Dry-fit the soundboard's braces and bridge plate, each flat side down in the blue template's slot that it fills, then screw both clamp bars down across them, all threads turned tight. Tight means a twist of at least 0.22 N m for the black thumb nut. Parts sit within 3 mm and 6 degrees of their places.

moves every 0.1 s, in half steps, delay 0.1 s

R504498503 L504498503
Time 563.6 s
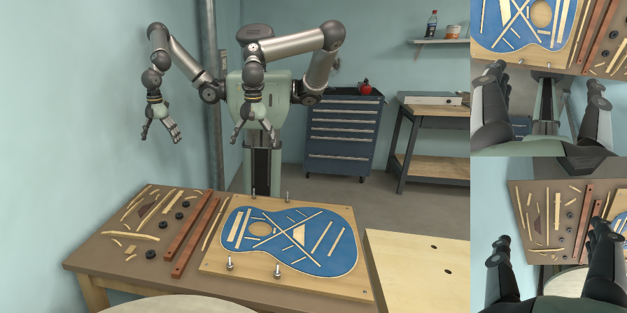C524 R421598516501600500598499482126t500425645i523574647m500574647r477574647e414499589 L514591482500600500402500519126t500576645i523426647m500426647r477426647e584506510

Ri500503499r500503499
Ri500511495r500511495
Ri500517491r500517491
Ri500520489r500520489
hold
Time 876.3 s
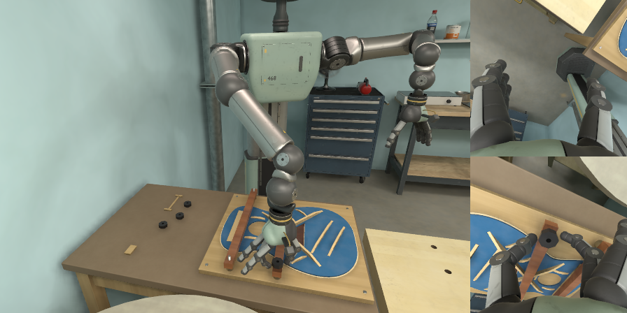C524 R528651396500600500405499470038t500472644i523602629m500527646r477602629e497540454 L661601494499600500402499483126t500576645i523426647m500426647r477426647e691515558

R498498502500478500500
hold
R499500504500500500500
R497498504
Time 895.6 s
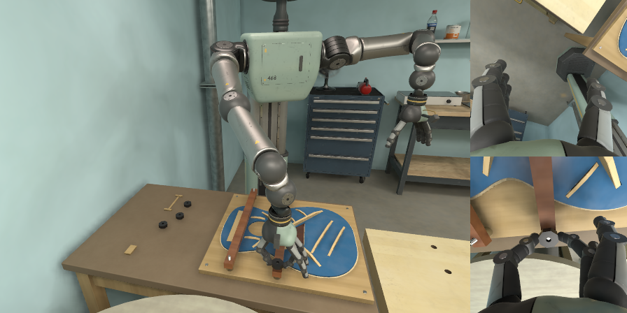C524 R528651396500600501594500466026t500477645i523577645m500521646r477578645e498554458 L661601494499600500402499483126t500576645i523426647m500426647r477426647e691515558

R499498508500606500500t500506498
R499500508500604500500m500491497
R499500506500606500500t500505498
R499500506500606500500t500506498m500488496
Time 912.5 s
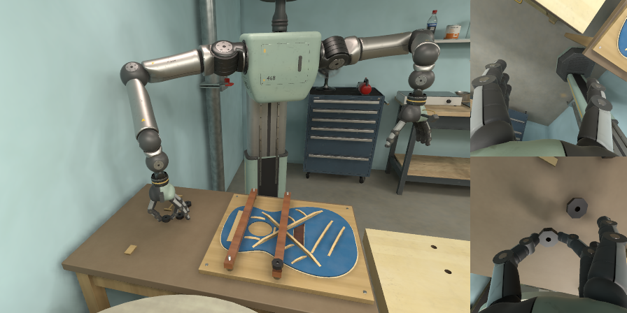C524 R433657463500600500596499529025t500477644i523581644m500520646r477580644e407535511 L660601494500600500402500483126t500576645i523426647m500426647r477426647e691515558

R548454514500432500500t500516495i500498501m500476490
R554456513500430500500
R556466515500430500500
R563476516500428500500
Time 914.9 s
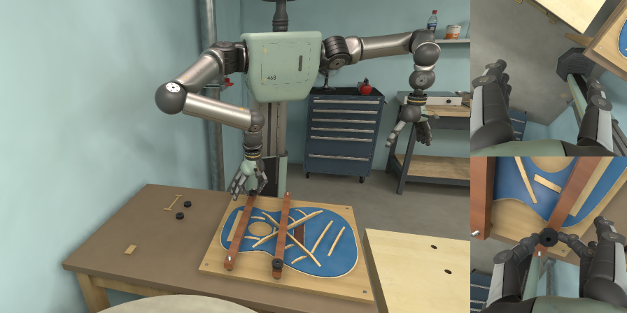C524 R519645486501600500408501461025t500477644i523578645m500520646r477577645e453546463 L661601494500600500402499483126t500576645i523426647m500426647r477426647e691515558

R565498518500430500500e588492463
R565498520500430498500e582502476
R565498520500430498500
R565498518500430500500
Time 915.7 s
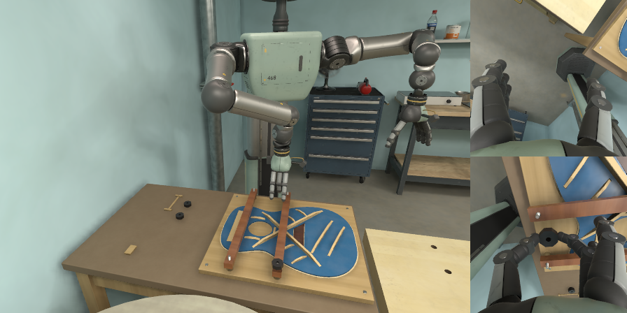C524 R545645493501600500479501402025t500477644i523578645m500520646r477577645e486545455 L661601494499600500402499483126t500576645i523426647m500426647r477426647e691515558

R532500512500466500500
R527502509500476498500
R517502506500486498500
hold
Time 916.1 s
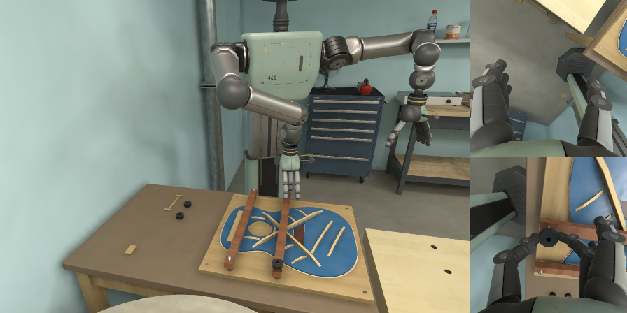C524 R552646495501600501503500400025t500477644i523578645m500520646r477577645e498542455 L661601494499600500402499483126t500576645i523426647m500426647r477426647e691515558

R498500502
hold
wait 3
R496500501
hold
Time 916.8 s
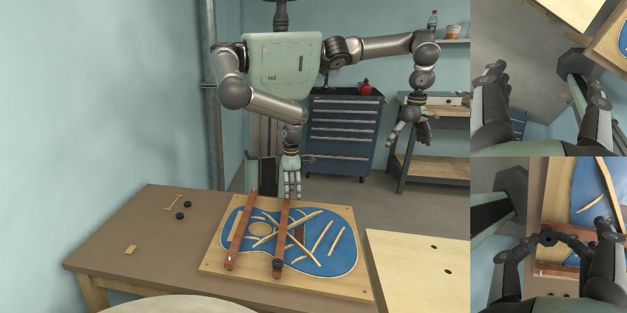C524 R552646495501600500503500400025t500477644i523578645m500520646r477577645e498542455 L661601494499600500402499483126t500576645i523426647m500426647r477426647e691515558

R496498500
hold
hold
R496502502500474502500
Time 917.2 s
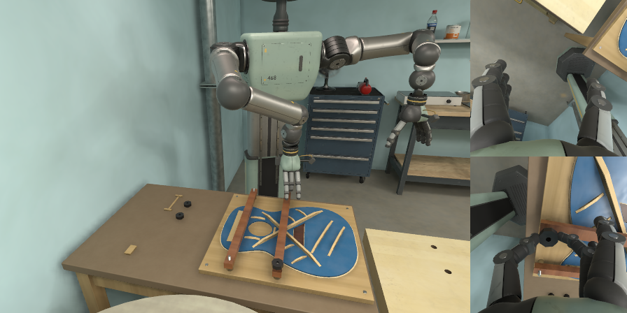C524 R552646494501600501503500400025t500477644i523578645m500520646r477577645e497542455 L661601494499600500402499483126t500576645i523426647m500426647r477426647e691515558

R496502502500452502500
R498500500500464500500
R498500502500486500500
R496502502
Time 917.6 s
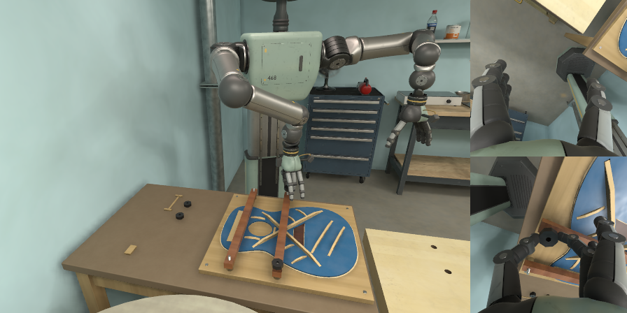C524 R552646494501600501526500403025t500477644i523578645m500520646r477577645e499541455 L661601494499600500402499483126t500576645i523426647m500426647r477426647e691515558

R496504502
R498504502
R498504502
R498506502
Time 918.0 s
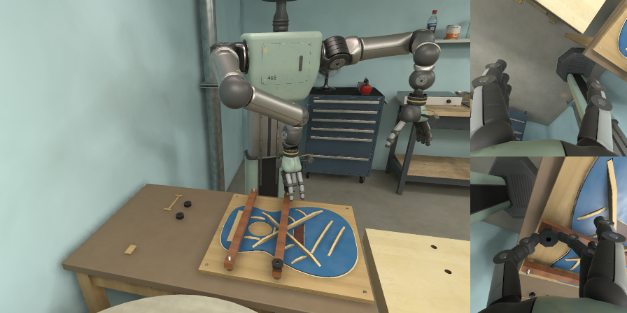C524 R552647495500600501526501403025t500477644i523578645m500520646r477577645e499541455 L661601494499600500402499483126t500576645i523426647m500426647r477426647e691515558

R498506502
R498506500
R496506501
R496504501
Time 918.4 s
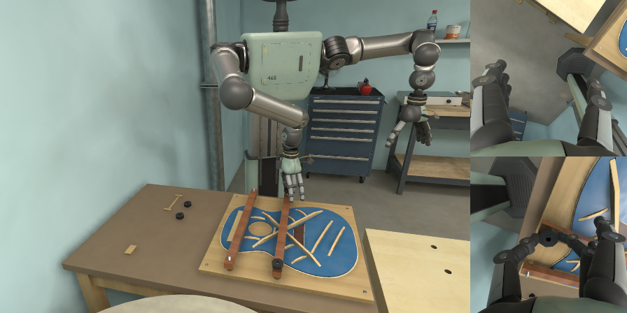C524 R552649495500600501526501403025t500477644i523578645m500520646r477577645e499542455 L661601494499600500402499483126t500576645i523426647m500426647r477426647e691515558

R498502502
hold
hold
R498500502500516500500
R498502502500536500500
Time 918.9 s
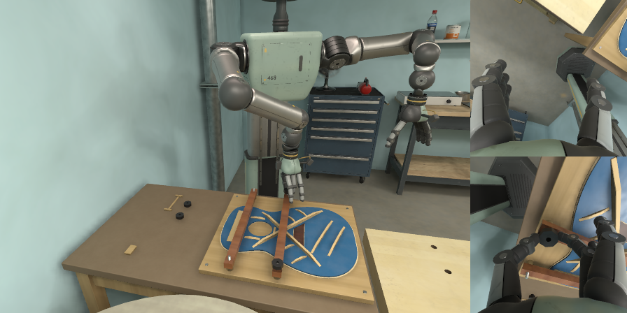C524 R552649495500600501526501403025t500477644i523578645m500520646r477577645e499543455 L661601494499600500402499483126t500576645i523426647m500426647r477426647e691515558

R496502502500566500500
R496502502498594498500
R496502501498608498500
R496502502500610500500
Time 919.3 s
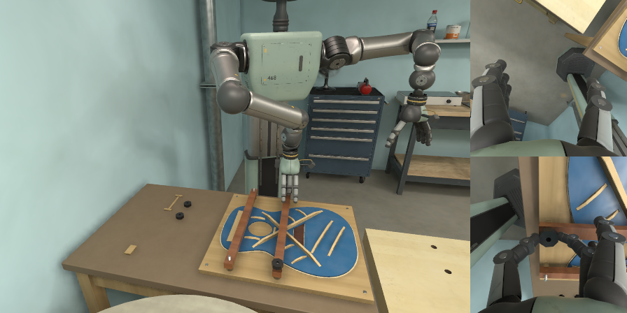C524 R552649494501600500480500402025t500477644i523578645m500521646r477577645e497546456 L661601494499600500402499483126t500576645i523426647m500426647r477426647e691515558

R496502502500614500500e498506500
R496502502500614500500
R496500502500612500500e496504500
R496500502500612498500e502494500
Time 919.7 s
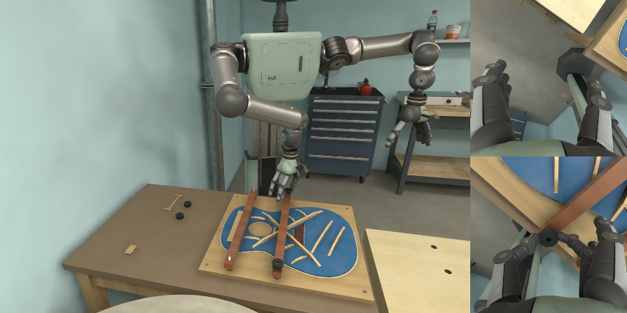C524 R552650494500600500415500448025t500478644i523578645m500521646r477577645e495549456 L661601494499600500402499483126t500576645i523426647m500426647r477426647e691515558

R496502502498610498500
R496500502500610500500e506494499
R496500502500610500500e504496499
R496502502500610500500e500504502
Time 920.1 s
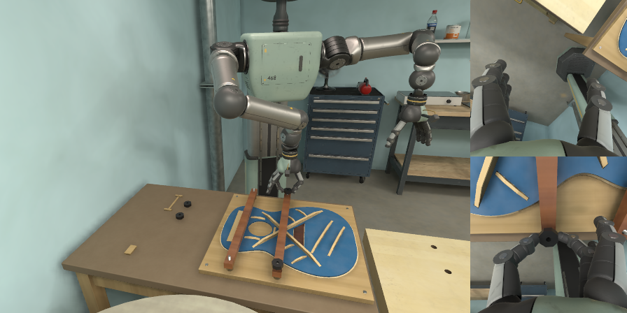C524 R551649494501600500404501528025t500477644i523578645m500521646r477577645e495549456 L661601494499600500402499483126t500576645i523426647m500426647r477426647e691515558

R496500502500612498500e502496500
R496500502498612498500
R498500502500612500500e502504502
R498500502500610500500e504498499
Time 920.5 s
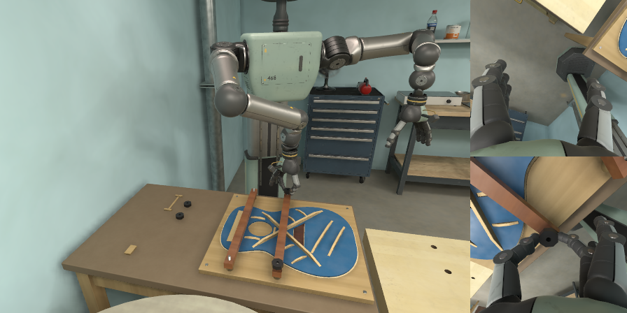C524 R551650494500600500455501589025t500477644i523578645m500521646r477577645e495549456 L661601494499600500402499483126t500576645i523426647m500426647r477426647e691515558

R498500502498608500500e502498498
R498500502498608498500m500478491e506494499
R498500502500612498500
R500500500500612500500e500500500
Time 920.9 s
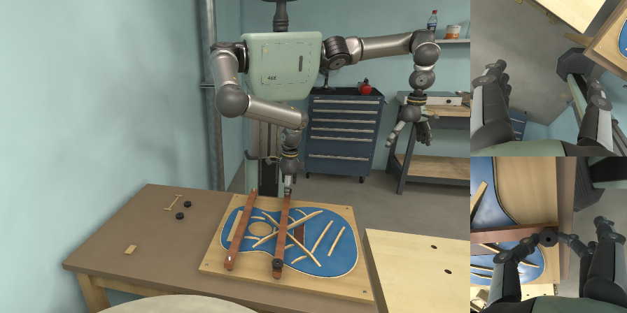C524 R551650495500600500535500594025t500477644i523578645m500521646r477577645e496548456 L661601494499600500402499483126t500576645i523426647m500426647r477426647e691515558

R500500500500612500500e506496499
R498500500498608500500t500515495m500477491
R500500500498612498500e502498500
R498500500498610498500e504494499
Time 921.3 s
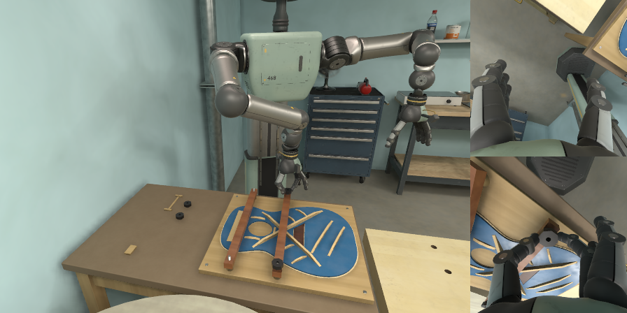C524 R551650495500600501593500538025t500477644i523578645m500520646r477577645e495549456 L661601494499600500402499483126t500576645i523426647m500426647r477426647e691515558

R498500502500610500500
R498500502500610500500e500502500
R498500500500612500500e504496499
R498500502498602500500
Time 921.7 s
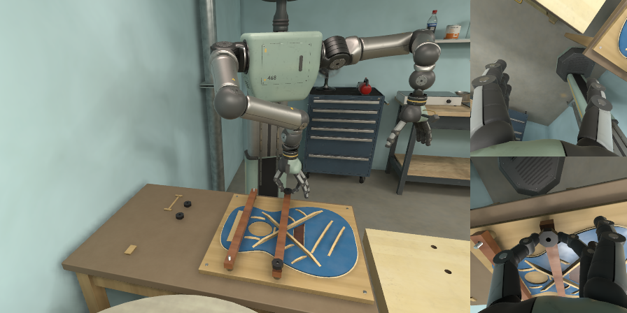C524 R552650495500600501586500449025t500477644i523578645m500520646r477577645e496549456 L661601494499600500402499483126t500576645i523426647m500426647r477426647e691515558

R498500502498566500500
R496500502500522498500
hold
hold
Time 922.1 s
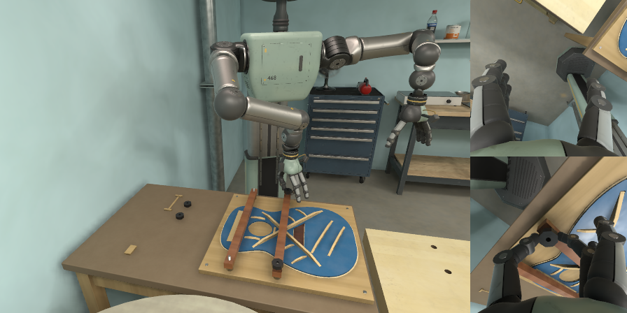C524 R552650495500600500559500420025t500477644i523578645m500520646r477577645e494551457 L661601494499600500402499483126t500576645i523426647m500426647r477426647e691515558

Rt500511496m500483494
R496500500t500504499m500494499
R496500500500498500500t500499500m500500501
R496500500500494500500m500501500
R496500500500486500500t500499500
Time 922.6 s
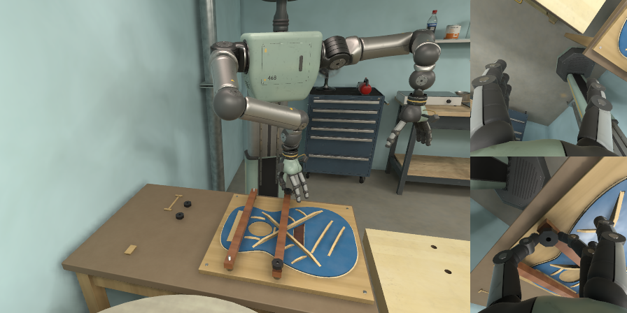C524 R552650495501600500561500420028t500476645i523578645m500522647r477577645e494551457 L661601494499600500402499483126t500576645i523426647m500426647r477426647e691515558

R496500500500472500500t500499500m500500499
R498500500500442500500t500497500m500502499e509482495
R500498502500414500500t500495500m500504500
R500498502500400500500
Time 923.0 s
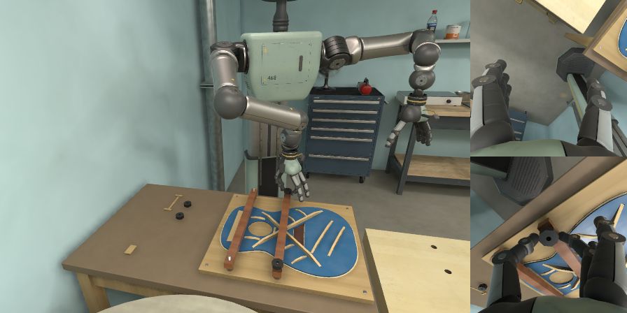C524 R551650494500600500583500444032t500474645i523578645m500524646r477577645e496548456 L661601494499600500402499483126t500576645i523426647m500426647r477426647e691514558

R498498502500396500500m500502500e515474494
R498498500500396500500t500499500i500512494r500512494
R498498500500396500500i500518489m500501500r500514492
R498498500500396500500i500518489r500514492e515470494
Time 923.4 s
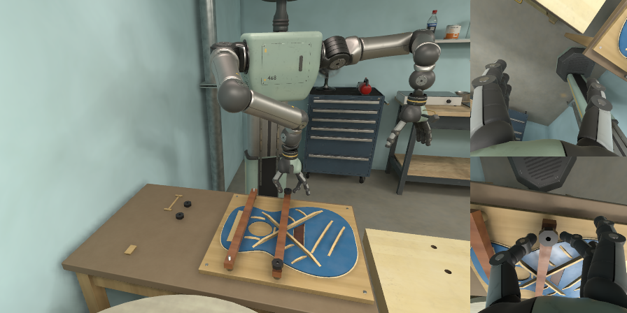C524 R552650494500600500598499518038t500471645i523583643m500526646r477582643e499543455 L661601494499600500402499483126t500576645i523426647m500426647r477426647e691515558

R498498500500398500500i500514490r500513491
R498498500500398500500i500509493r500510493e520470497
R498498500500398500500r500509494
R498498502500398500500i500503497r500506495
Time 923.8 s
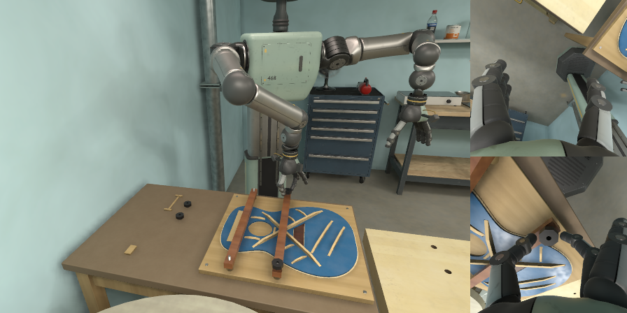C524 R551650494501600500566499575038t500471645i523599632m500527646r477596634e502538455 L661601494499600500402499483126t500576645i523426647m500426647r477426647e691515558

R498500502500398500500r500504497e524470501
R496500502500396500500
R498498502498396500500i500503497
R498498502498396500500e506492499
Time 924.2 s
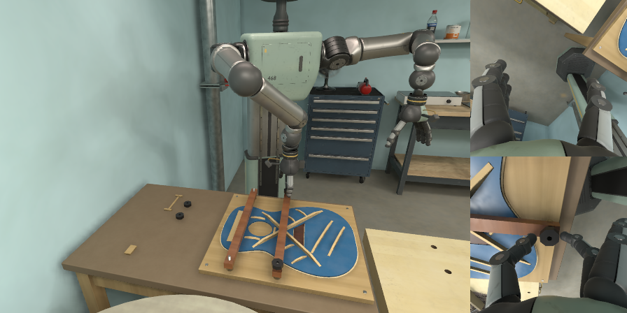C524 R551650494501600500496500600038t500471645i523600632m500527646r477603629e507532455 L661601494499600500402499483126t500576645i523426647m500426647r477426647e691515558

R498500502500398500500
R496500501500398500500e496504501
R498498500500398500500e496504500
R498498502500396500500e492508499
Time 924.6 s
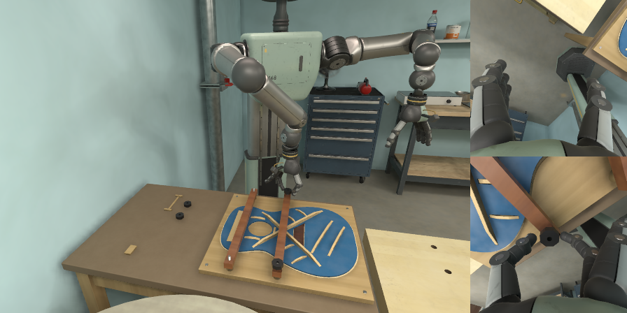C524 R551650494501600500427501568038t500471645i523600632m500527646r477603629e508530455 L661601494499600500402499483126t500576645i523426647m500426647r477426647e691515558

R498500502498396500500
R496500502498396500500e502502502
R498498502500398500500e498500500
R498500502500396500500e500498500
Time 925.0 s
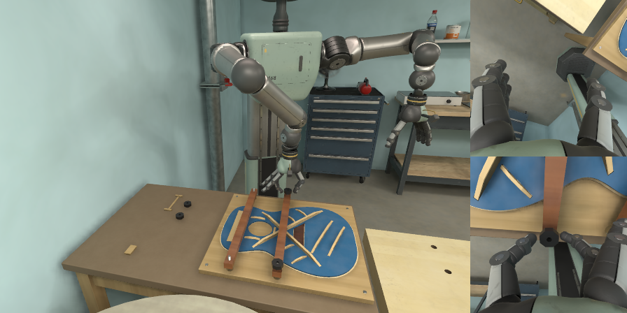C524 R551650494501600500400501498038t500471645i523600632m500527646r477603629e508530455 L661601494499600500402499483126t500576645i523426647m500426647r477426647e691515558

R496500501500398500500e496504501
R498498502500396500500
R498498502500396500500e498502500
R498498502498396500500
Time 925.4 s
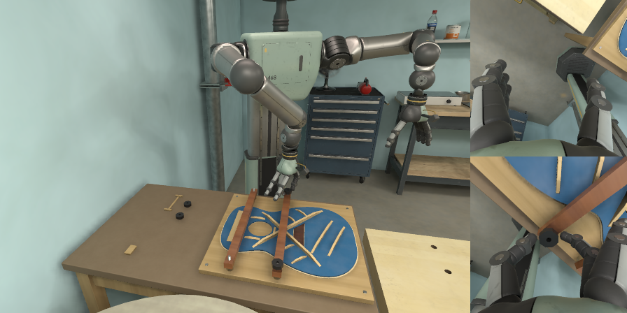C524 R551650494501600501429501429038t500471645i523600632m500527646r477603629e508530455 L661601494499600500402499483126t500576645i523426647m500426647r477426647e691514558

R498500502498404500500e514488502
R498498502500440500500
hold
R496498501500498500500
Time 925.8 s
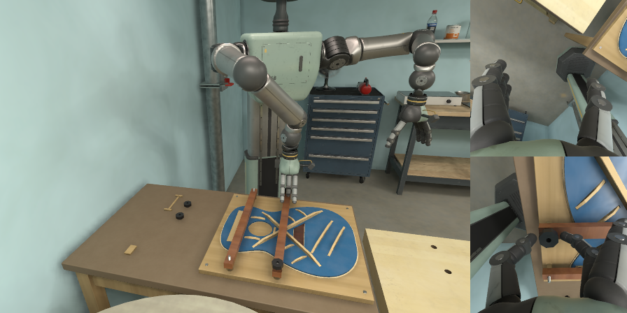C524 R551650495501600500486500401038t500471645i523600632m500527646r477603629e510528455 L661601494499600500402499483126t500576645i523426647m500426647r477426647e691515558

R496500501500500500500
hold
hold
R499500504t500501500i500503498m500499500
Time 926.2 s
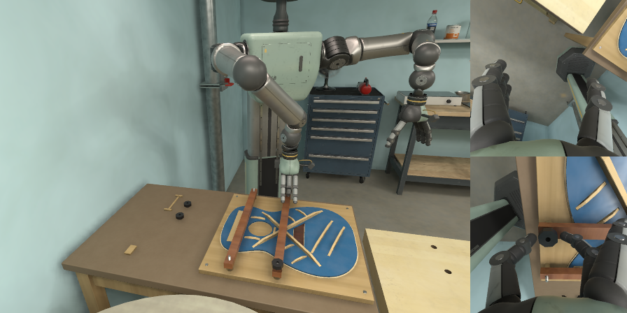C524 R551650494501600501487501401038t500471645i523600632m500527646r477603629e510528455 L661601494499600500402499483126t500576645i523426647m500426647r477426647e691515558

R497502504500502502500t500505500m500496500
R496502502500506502500
R496500502500510500500m500496500
R496500502500514500500m500497500
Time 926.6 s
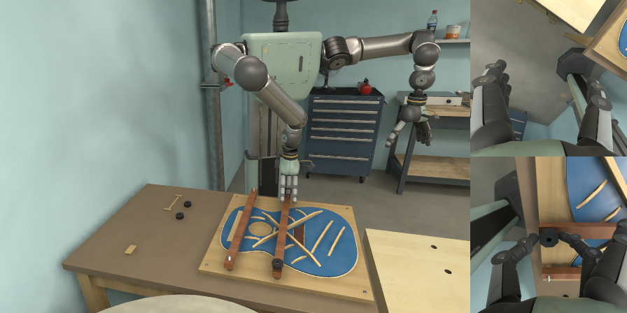C524 R551650495500600501484501401032t500474645i523602630m500524646r477603629e510529455 L661601494499600500402499483126t500576645i523426647m500426647r477426647e691515558

R496500502500526500500t500508498i500497503m500487496r500498502
R498498502500558500500t500515495i500494505m500476491r500495504
R498498502498590498500t500519493m500472488r500492506
R498498502498604498500t500516494i500494505m500475490r500493506
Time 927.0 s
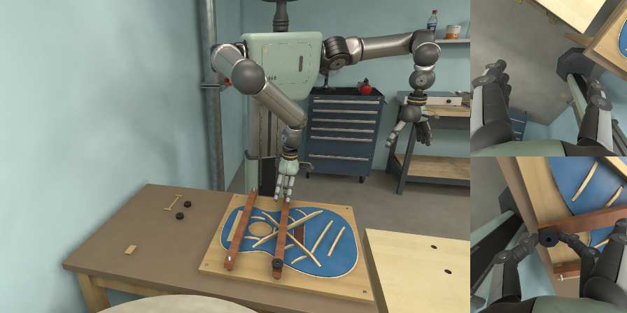C524 R551650495500600501453501412026t500477644i523599632m500521646r477599632e508531455 L661601494499600500402499483126t500576645i523426647m500426647r477426647e691515558

R496498502500608500500t500514495i500494505m500478491r500494505
R496498502500608500500t500512496i500493505m500481493r500493505
R498498502498608500500t500511497i500493505m500483495
R496498502498608500500t500510497m500485495
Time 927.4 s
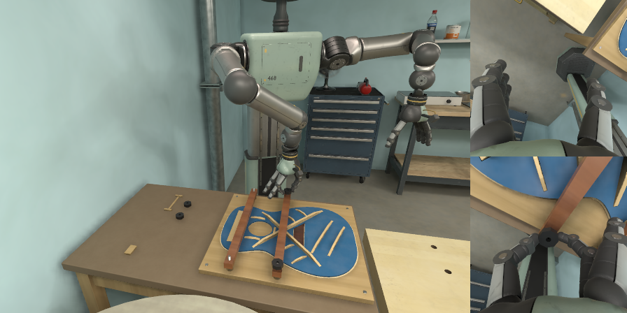C524 R551650495500600500404500473026t500477644i523592638m500521646r477591638e503538455 L661601494499600500402499483126t500576645i523426647m500426647r477426647e691515558

R496498502500610498500t500509497i500495503m500486495r500496503e482524504
R496500502500610498500t500508498m500487496r500495503
R496500502498608500500t500507498m500489497
R496498502498610500500i500497502m500490497r500499500
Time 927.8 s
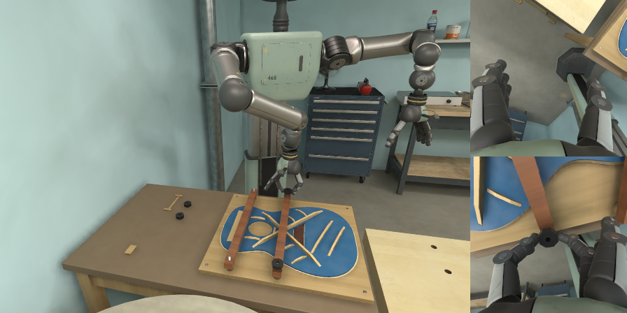C524 R551650495500600500420500560026t500476645i523586642m500521646r477585643e498545456 L661601494499600500402499483126t500576645i523426647m500426647r477426647e691515558

R496498500500610500500t500507498i500497502m500491497r500499500
R496500500500608500500t500506499m500492498r500498501e487522506
R496498500498608500500i500500499m500493498e504498500
R496498500498610500500i500502499r500497501e504498500
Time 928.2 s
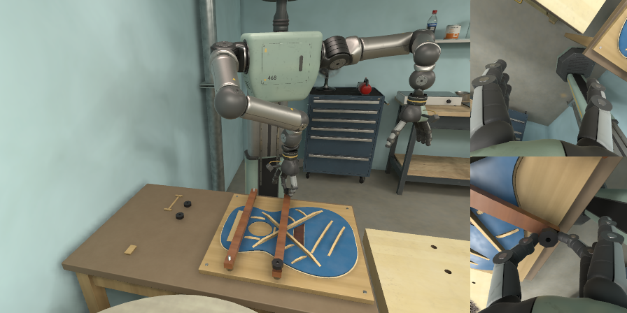C524 R551650495500600500478500598027t500476645i523584643m500521646r477584643e495550457 L661601494499600500402499483126t500576645i523426647m500426647r477426647e691515558

R496500500500610500500t500505498m500493498r500499500e496504500
R496498500500612500500i500500499m500494498r500501499e500494498
R496498500498610500500t500503499i500504497m500496499r500504498
R496500502498610500500i500506496r500506497e502500500
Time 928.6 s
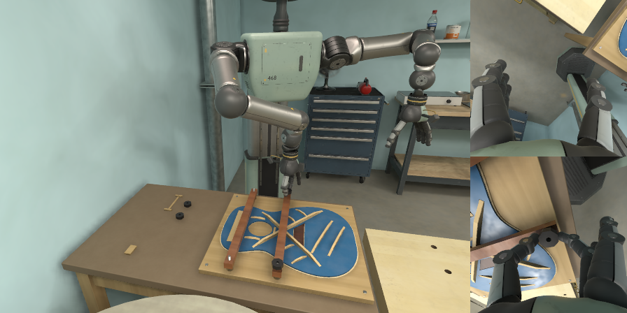C524 R551650494500600501557500582028t500477645i523584642m500522647r477582643e495549456 L661601494499600500402499483126t500576645i523426647m500426647r477426647e691515558

R496498502500608498500t500505499i500503498m500491498e502494500
R496498502500608498500i500497501m500489497r500499500
R498500502498608500500t500506498r500497502e502498498
R496500502498608500500t500505498i500494503m500490497r500496502e508496499
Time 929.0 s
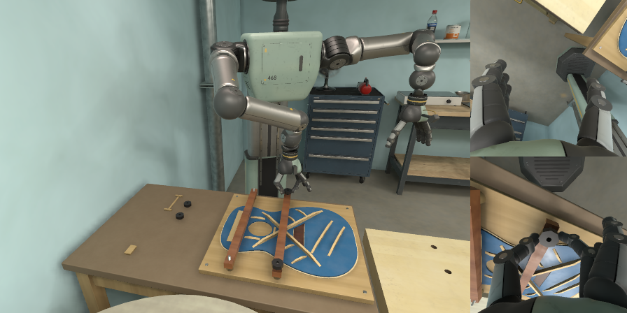C524 R551650494500600501600500505027t500477645i523586641m500522647r477585642e495550457 L661601494499600500402499483126t500576645i523426647m500426647r477426647e691515558

R496500502500608500500t500504499m500492498r500497502
R496500502500610500500t500503499i500498501m500493498r500499500e485522506
R496500502500600500500i500501500r500502499e496508502
R496500502498564500500i500503499r500503498
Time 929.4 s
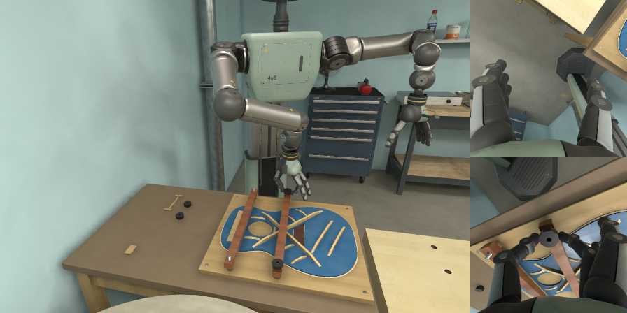C524 R551650495500600501579500439028t500477645i523583643m500523647r477582643e493552457 L661601494499600500402499483126t500576645i523426647m500426647r477426647e691515558

R496500502498522500500t500504499i500502499m500491497
R496500502500504500500i500499500m500490497r500499500
Rt500505499i500497501m500489497r500497502
Rt500504499m500492498
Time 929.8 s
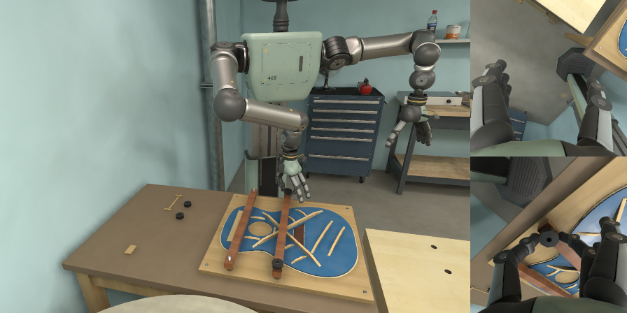C524 R551651495500600501566500425027t500477645i523584642m500522646r477584642e494552457 L661601494499600500402499483126t500576645i523426647m500426647r477426647e691515558

R498500502500496498500t500501500i500501500m500497500r500501500
R498498500500494498500t500499500m500501500r500502499
R498498500500486500500
R498500500500472500500t500499500m500501500
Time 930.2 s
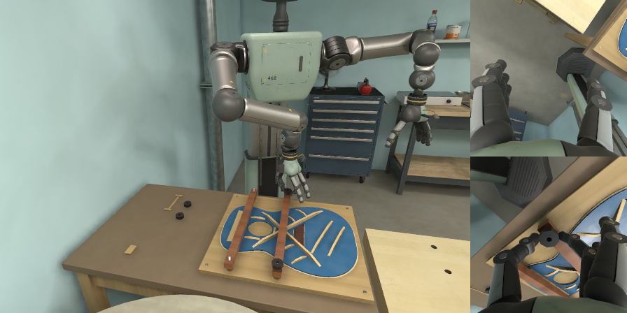C524 R551650495501600501568500427029t500476645i523584642m500524647r477584642e493552457 L661601494499600500402499483126t500576645i523426647m500426647r477426647e691515558

R500498500500440500500t500498500m500501500e511482495
R500498500500410500500t500496500m500503500
R500498502500396500500t500496500
R498498500500398498500t500496500e513472494
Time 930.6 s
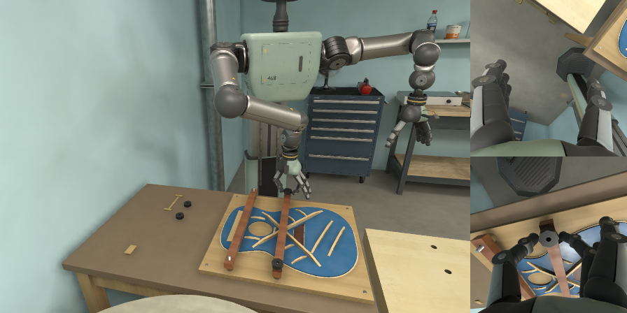C524 R551650494500600501598500479035t500473645i523584642m500526647r477585642e496548456 L661601494499600500402499483126t500576645i523426647m500426647r477426647e691515558

R498498500500394498500t500498500i500504497r500504497
R498498500500396500500i500511493r500511493
R498498502500392500500i500513491r500513491e524470497
R498498502500394500500i500512492r500512491
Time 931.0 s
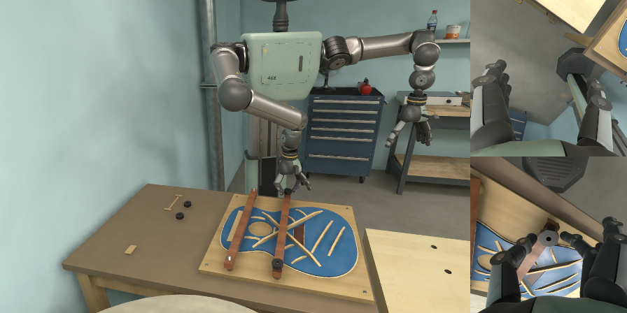C524 R551650494501600501589499546038t500471645i523590638m500527647r477591638e498544455 L661601494499600500402499483126t500576645i523426647m500426647r477426647e691515558

R498498500498396500500i500509493r500508493
R498498500498394500500r500506495e524470499
R498498502500394500500i500503497
R498500502500394500500
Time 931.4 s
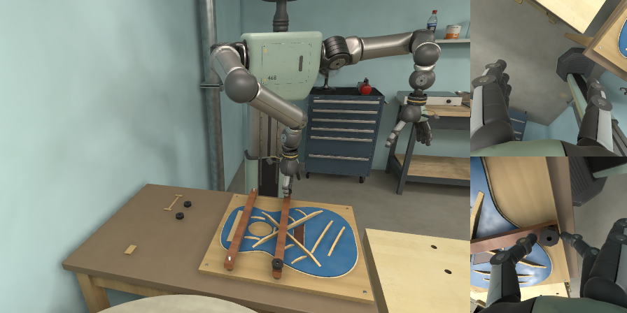C524 R551650494501600500530500595038t500471645i523600631m500527647r477601630e503537455 L661601494499600500402499483126t500576645i523426647m500426647r477426647e691515558

R498500502500396500500i500503497e524470501
R498498502500394500500i500503497e516482502
R498498502500394500500i500503498e504496501
R496500502500396500500
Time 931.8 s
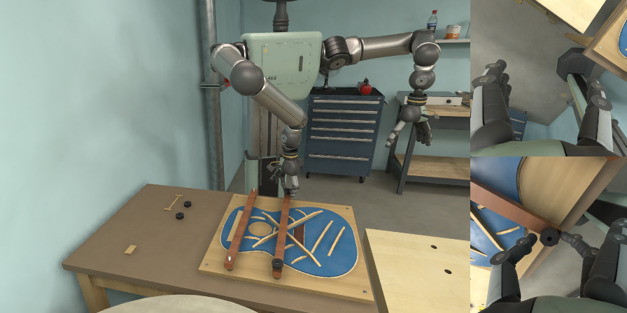C524 R552650494501600500454500589038t500471645i523599632m500527647r477603629e508532455 L661601494499600500402499483126t500576645i523426647m500426647r477426647e691515558

R496500501498394500500i500504497e502498500
R498498502498394500500i500502498e498506500
R498498502500396500500e492508499
R498500502500396500500
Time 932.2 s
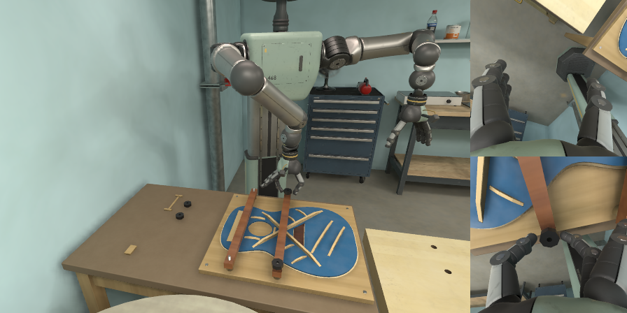C524 R551650494501600500405501530038t500471645i523602630m500527647r477603629e508532455 L661601494499600500402499483126t500576645i523426647m500426647r477426647e691515558

R496500502500394500500i500502498e498502500
R498498502500396500500
R496500502500396500500e500498500
R496498502498394500500e498504500
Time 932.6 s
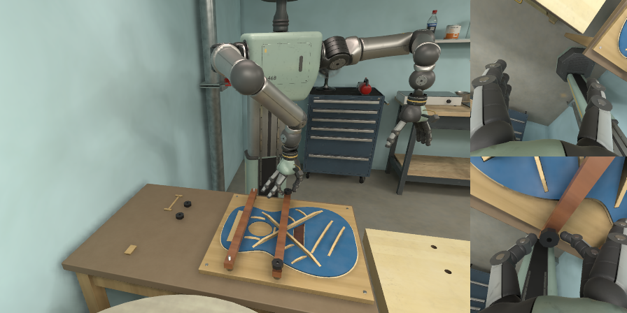C524 R551651495501600501411501454038t500471645i523601631m500527647r477603629e508531455 L661601494499600500402499483126t500576645i523426647m500426647r477426647e691515558

R498498502500394500500e492508499
R498500502500396500500e500500500
R498500500500396500500
R498498500498402500500
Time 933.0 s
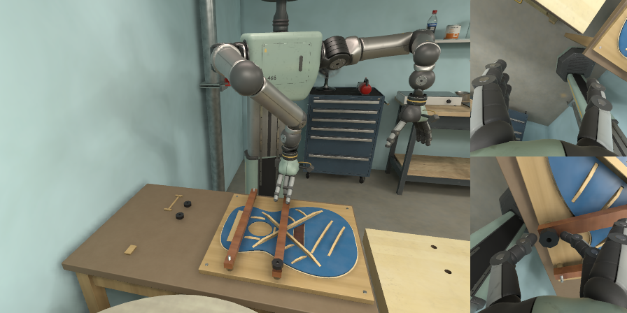C524 R551651495501600501470501405038t500471645i523601631m500527647r477603629e507532455 L661601494499600500402499483126t500576645i523426647m500426647r477426647e691515558

R498498502500438500500
hold
hold
hold
